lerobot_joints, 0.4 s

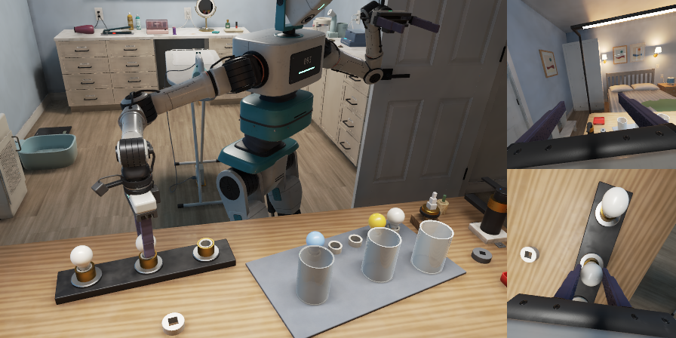R joints 114 127 -106 88 -104 93 78, 123 -698 88, 0 0 -100, -90 43 0, 49. L joints 44 55 14 143 -104 75 30, 424 203 536, 84 -53 -7, -53 -84 3, 128. Torso joints 387. Base. Camera 800 -1173 735, -52 71 -48, 80 60 2
{"right_j1.pos": 114.1, "right_j2.pos": 126.9, "right_j3.pos": -106.2, "right_j4.pos": 87.8, "right_j5.pos": -104.2, "right_j6.pos": 92.6, "right_j7.pos": 77.7, "right_grip.pos": 38, "left_j1.pos": 43.6, "left_j2.pos": 54.6, "left_j3.pos": 14.2, "left_j4.pos": 142.5, "left_j5.pos": -103.7, "left_j6.pos": 74.7, "left_j7.pos": 30.1, "left_grip.pos": 100, "t1.pos": 387.4, "forward.pos": 0.0, "left.pos": 0.0, "turn_left.pos": 0.0}

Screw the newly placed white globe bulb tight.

{"right_j1.pos": 119.4, "right_j2.pos": 127.7, "right_j3.pos": -106.9, "right_j4.pos": 87.9, "right_j5.pos": -107.9, "right_j6.pos": 95.9, "right_j7.pos": 127.8, "right_grip.pos": 34, "left_j1.pos": 43.9, "left_j2.pos": 54.7, "left_j3.pos": 13.9, "left_j4.pos": 142.4, "left_j5.pos": -103.7, "left_j6.pos": 74.7, "left_j7.pos": 30.2, "left_grip.pos": 100, "t1.pos": 386.7, "forward.pos": 0.0, "left.pos": 0.0, "turn_left.pos": 0.0}
